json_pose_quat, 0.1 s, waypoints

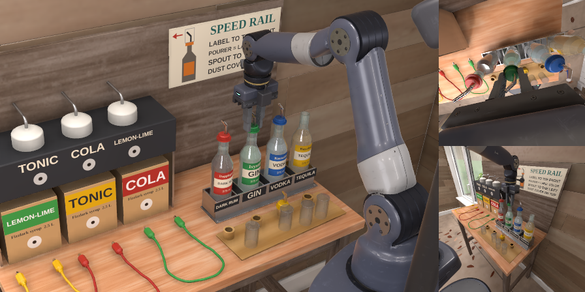R 534 -155 246, 1 -1 -100, -28 -96 0, 28. Base. Camera -289 1112 1125, 50 -68 -53, -79 -61 5
{"arm": {"position": [0.534, -0.155, 0.246], "rotation": [0.003, 0.990, -0.142, 0.004], "gripper": 0.028}, "base": [0.000, 0.000, 0.000]}

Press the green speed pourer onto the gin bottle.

{"arm": {"position": [0.534, -0.155, 0.248], "rotation": [0.002, 0.990, -0.138, 0.002], "gripper": 0.001}, "base": [0.001, 0.000, 0.001]}
